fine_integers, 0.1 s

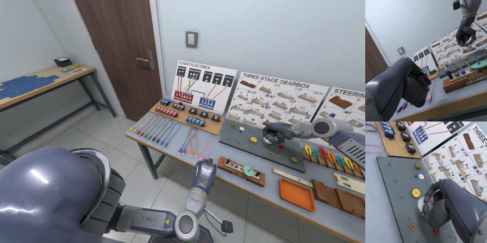R 621 -192 81, 1 1 -100, 78 62 2, 0, tips 17 37 106, 21 53 108, 7 45 63, -10 42 56, -22 42 51. L 373 18 69, 76 -7 -65, -65 -9 -75, 0, tips 21 -44 80, 18 -48 125, 6 -43 74, -10 -40 66, -22 -38 60. Base. Camera 107 34 573, 64 31 -70, 43 -90 0
62100,-19216,8054,13606,28240,257,0,1685,3666,10630,2069,5270,10828,653,4465,6289,-1028,4216,5605,-2187,4163,5128,37340,1762,6943,-17917,16859,-9026,0,2081,-4391,8026,1759,-4826,12458,625,-4307,7424,-986,-4042,6621,-2230,-3831,6007,0,0,0

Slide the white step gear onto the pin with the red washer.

58269,-17162,8679,13535,28410,49,0,1844,4515,10220,2074,4403,10233,655,4467,6280,-1066,4250,5562,-2153,4163,5134,37315,1744,6958,-17920,16854,-9033,0,2143,-4445,8093,1692,-4921,12508,607,-4282,7482,-994,-4062,6605,-2240,-3856,6060,-1,0,2
